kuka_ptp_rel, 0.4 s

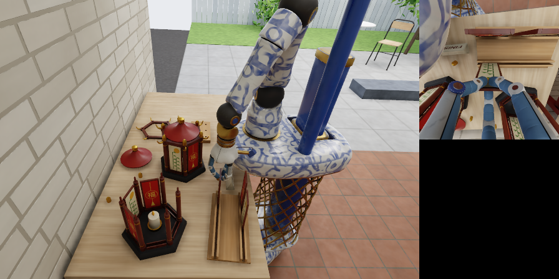R joints -85 20 -45 141 29 28 -30, 269 198 159, 1 -1 -100, 70 72 0, 7, tips 0 -12 147, 7 3 147, -13 6 148. Torso joints 593. Base. Camera 439 778 765, -16 -79 -60, -98 17 4

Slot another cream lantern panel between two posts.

PTP_REL {A1 -0.90, A2 -0.68, A3 -0.93, A4 -0.06, A5 -1.12, A6 0.58, A7 1.01}
GRIP(0.0)
SET_thumb({thumb_x 0.0, thumb_y 8.6, thumb_z -4.2})
SET_index({index_x -11.8, index_y -6.3, index_z -7.8})
SET_middle({middle_x 11.8, middle_y -6.9, middle_z -8.2})
